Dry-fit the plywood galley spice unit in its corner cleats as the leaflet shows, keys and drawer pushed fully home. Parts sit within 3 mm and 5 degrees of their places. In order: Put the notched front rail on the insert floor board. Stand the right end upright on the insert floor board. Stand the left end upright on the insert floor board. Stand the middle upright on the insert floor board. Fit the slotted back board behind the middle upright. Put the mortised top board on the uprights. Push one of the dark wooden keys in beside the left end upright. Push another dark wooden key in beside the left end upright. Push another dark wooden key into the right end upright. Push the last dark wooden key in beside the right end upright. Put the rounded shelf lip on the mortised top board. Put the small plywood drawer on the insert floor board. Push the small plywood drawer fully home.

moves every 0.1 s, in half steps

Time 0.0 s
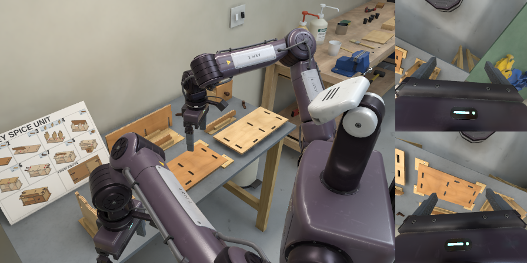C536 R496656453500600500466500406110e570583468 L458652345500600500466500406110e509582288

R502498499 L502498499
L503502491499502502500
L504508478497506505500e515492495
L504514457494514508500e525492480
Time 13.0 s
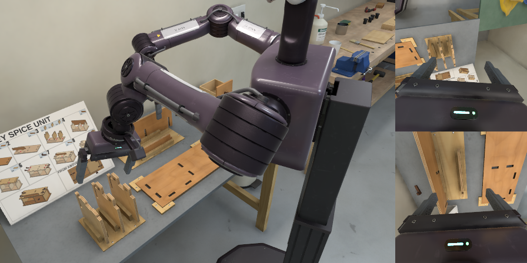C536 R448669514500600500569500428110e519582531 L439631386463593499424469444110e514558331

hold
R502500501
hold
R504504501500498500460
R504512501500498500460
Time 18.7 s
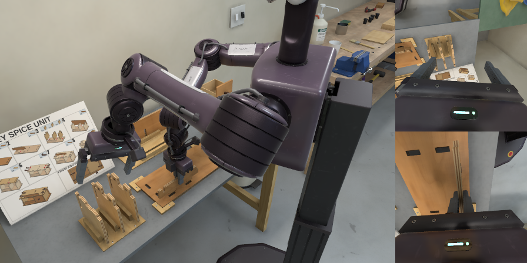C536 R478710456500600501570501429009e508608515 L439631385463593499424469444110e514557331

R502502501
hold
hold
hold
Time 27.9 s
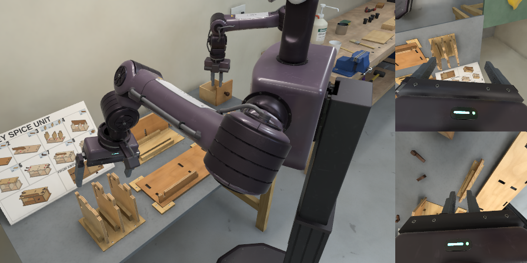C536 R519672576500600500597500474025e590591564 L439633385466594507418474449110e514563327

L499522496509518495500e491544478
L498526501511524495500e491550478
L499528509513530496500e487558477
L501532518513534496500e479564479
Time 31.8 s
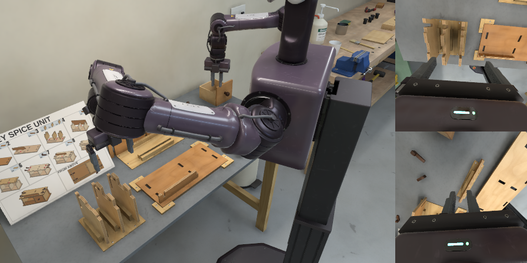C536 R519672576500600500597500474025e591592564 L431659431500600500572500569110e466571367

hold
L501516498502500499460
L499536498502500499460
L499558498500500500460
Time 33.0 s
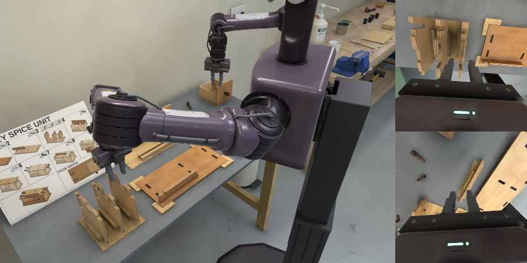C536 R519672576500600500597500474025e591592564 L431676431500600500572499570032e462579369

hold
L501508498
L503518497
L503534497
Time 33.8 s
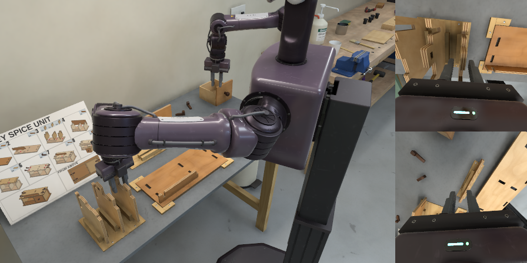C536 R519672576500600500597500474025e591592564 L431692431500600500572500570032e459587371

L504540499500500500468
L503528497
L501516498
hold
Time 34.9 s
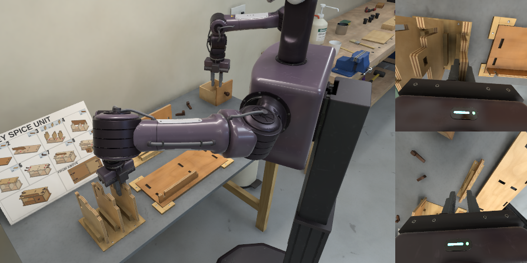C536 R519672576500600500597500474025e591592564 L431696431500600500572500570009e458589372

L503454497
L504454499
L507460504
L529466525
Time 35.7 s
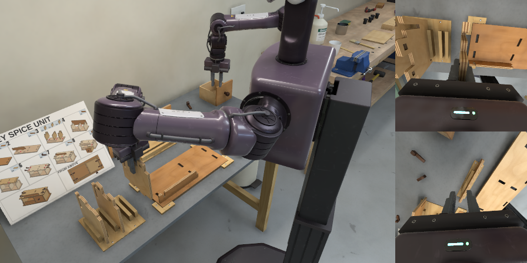C536 R519672576500600500597500474025e591592564 L444681445500600500572500570009e459583378

L575494567
L572498566
L572498566
L572500566
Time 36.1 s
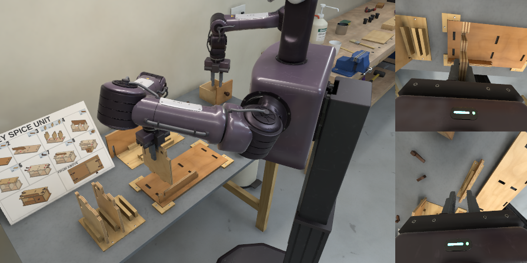C536 R519672576500600500597500474025e591592564 L461681461500600500572500570009e458583392

L573500568
L573498568e516500585
L575498567
L573500568
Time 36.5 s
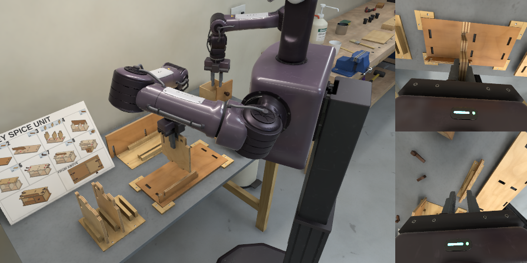C536 R519672576500600500597500474025e591592564 L475681475500600500572500570009e460584410

L572502566
L572510564
L570516564
L569524562
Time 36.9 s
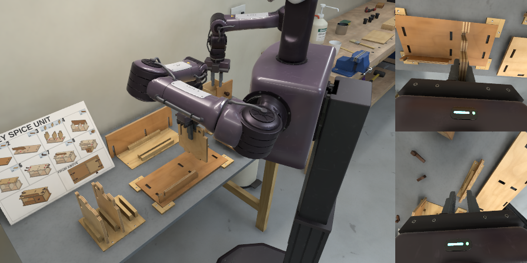C536 R519672576500600500597500474025e590592564 L493684492500600500572500570009e467588428

L569530562
L566532559
L558530551
L535524531
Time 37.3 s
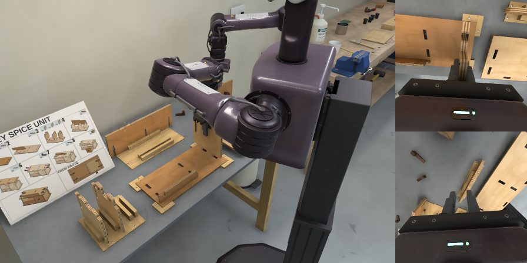C536 R519672576500600500597500474025e590591564 L507691506500600500572500570009e479594443

L513516509
L501508498
hold
hold
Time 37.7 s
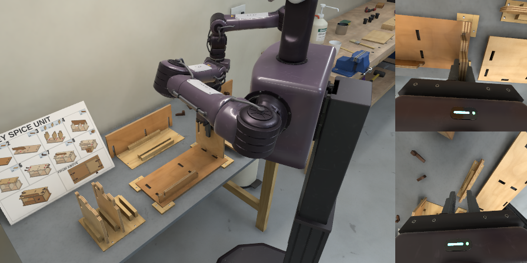C536 R519672576500600500597500474025e590591564 L509694508500600500572500570009e480596445

hold
hold
L503500497
L501504498
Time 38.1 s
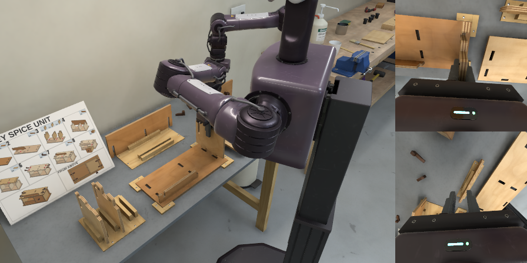C536 R519672576500600500597500474025e590591564 L509694508500600500572500570009e480596445

L501504496
L501504496
L501506498
L501508498
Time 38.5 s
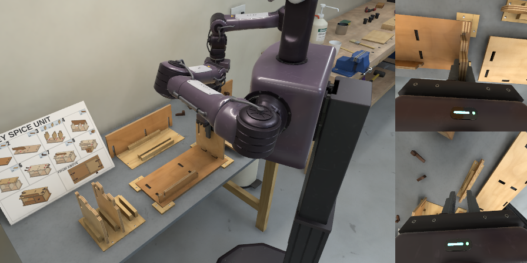C536 R519672576500600500597500474025e590591564 L509695508500600500572500570009e480597445

hold
L501500496
L498498494
hold
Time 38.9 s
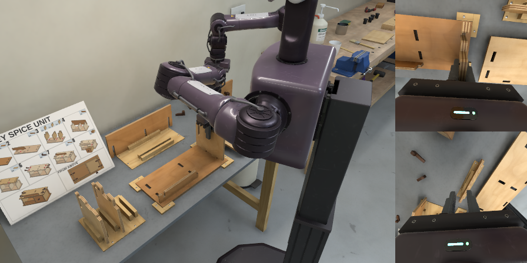C536 R519672576500600500597500474025e590591564 L509696507500600500572500570009e480597445

L498498494
hold
hold
L502498499
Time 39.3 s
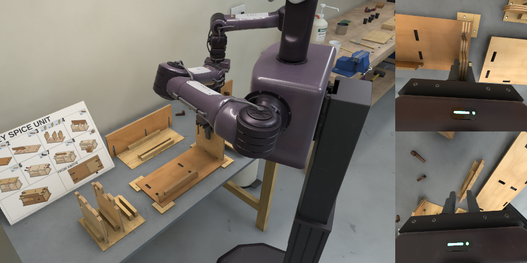C536 R519672576500600500597500474025e590591564 L508696507501600501571499570009e480597445

L502498501
L504498501
L504500501
L504500501
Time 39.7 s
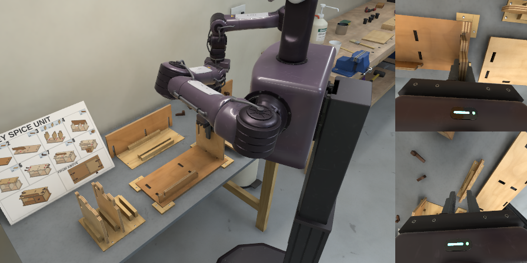C536 R519672576500600500597500474025e590591564 L509696508500600500572500570009e481598446

L504500499
L503500495
L502500493
L501502491
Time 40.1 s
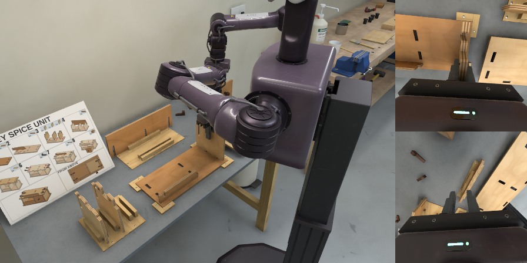C536 R519672576500600500597500474025e590591564 L509697508500600500572500570009e481598445

L500504494
L501508496
L501510498
L501510498
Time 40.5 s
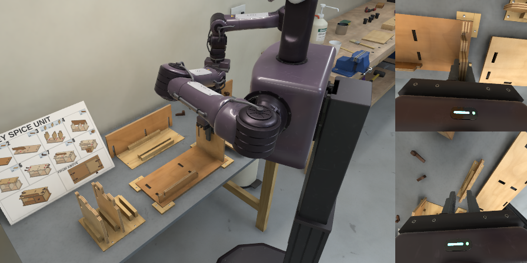C536 R519672576500600500597500474025e590591564 L509699507500600500572500570009e481599445

hold
hold
hold
L501498498
hold
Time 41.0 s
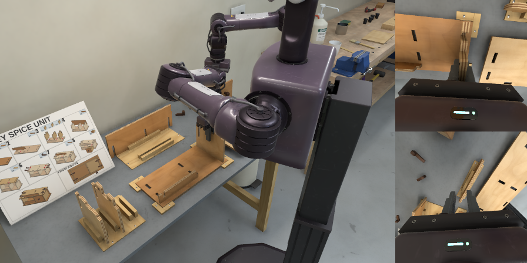C536 R519672576500600500597500474025e590591564 L509699507500600500572500570009e481599446

hold
hold
L499500496500500500515
L499502496
L499504496
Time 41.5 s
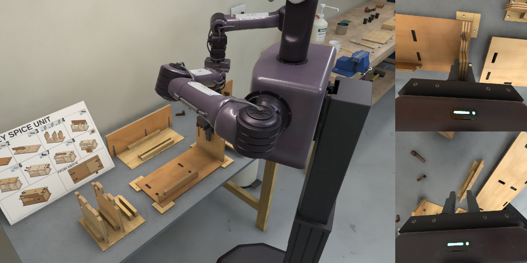C536 R519672576500600500597501474025e590591564 L509699508500600500572500570009e481599446

hold
hold
L501502498
hold
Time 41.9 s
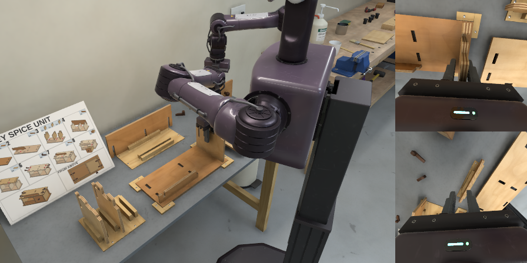C536 R519672576500600500597500474025e590591564 L509700508500600500572500570024e481599446

hold
hold
hold
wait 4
L501496498
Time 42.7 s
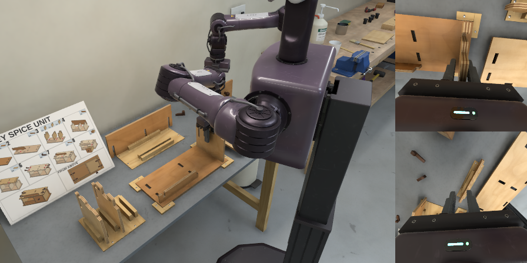C536 R519672576500600500597500474025e590591564 L509700507500600500572500570024e481599446

hold
hold
hold
L499488496
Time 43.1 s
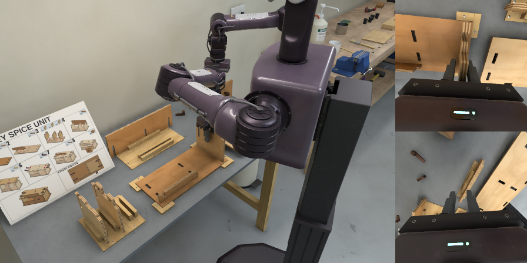C536 R519672576500600500597500474025e590591564 L509699508500600500572500570024e481599446

L501472496
L501452498
L501434498500500500508
L499428496
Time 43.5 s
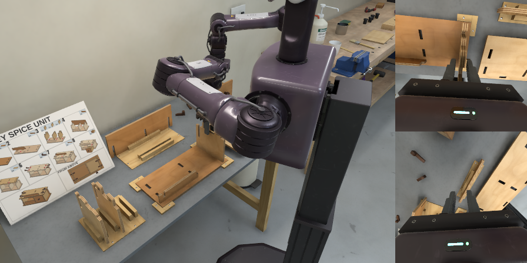C536 R519672576500600500597500474025e590591564 L508687508500600500572500570024e480594444

L495434489e499452490
L477452474e489448476
L457468455
R501498496 L441484438
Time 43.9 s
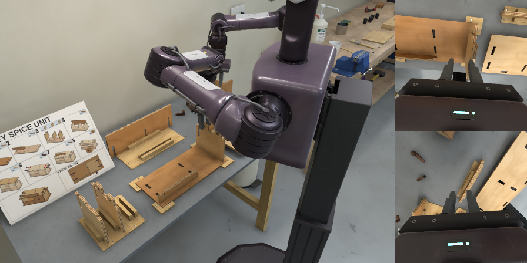C536 R519672576500600500597500474025e590591564 L502678501500600500572500570032e476584438

L430494429
L427498426
L429498426
L429498426
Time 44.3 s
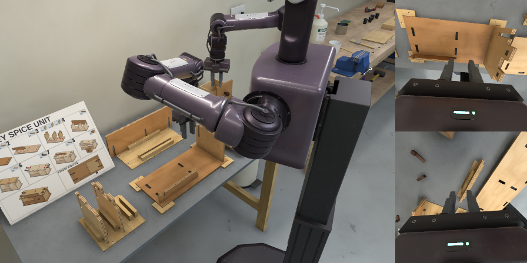C536 R519672576500600500597500474025e590591564 L485677485500600500572500570032e465582421

L429498426e473490425
L429498426e480488427
L429498426e483492426
L427498426e488494426
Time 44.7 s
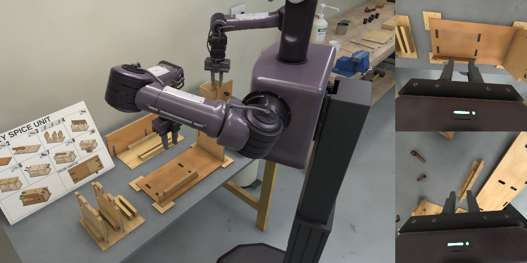C536 R519672576500600500597500474025e591591564 L469677469500600500572500570032e460580402

L427498426
L429496426
L429496426
L427498426
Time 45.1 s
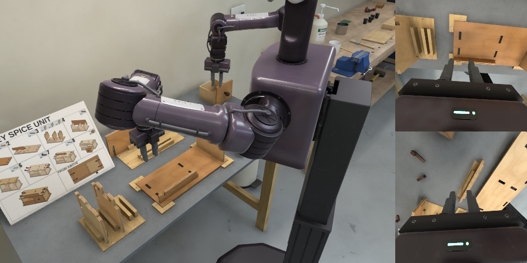C536 R519672576500600500597500474025e591592564 L455677454500600500572500570032e459579385

L427498426
L427498426
L428498428
L427498426
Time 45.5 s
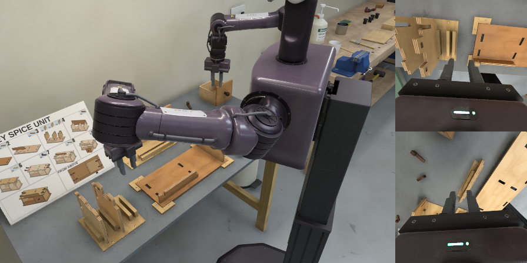C536 R519672576500600500597500474025e591592564 L436677436500600500572500570032e460580372

L430496427
L436498434
L444498442
L460498458
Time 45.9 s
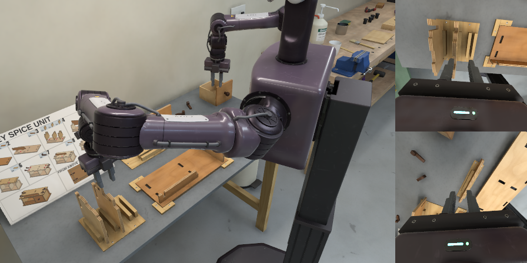C536 R519672576500600500597500474025e591592564 L422676423500600500572500570032e462581365

L477498474
L491498486
hold
hold
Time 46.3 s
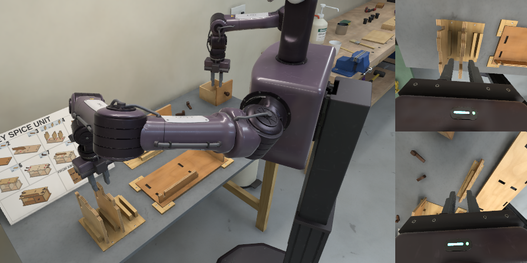C536 R519672576500600500597500474025e591592564 L420676420500600500572500570032e463582364

L502500499
hold
hold
hold
L502500499
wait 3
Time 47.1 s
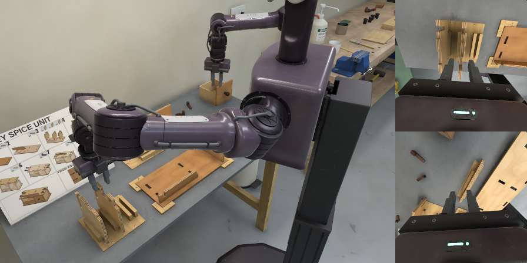C536 R519672576500600500597500474025e591592564 L420677421500600500572500570032e462582364

L504506499
L504518499
L501534498
L499548498
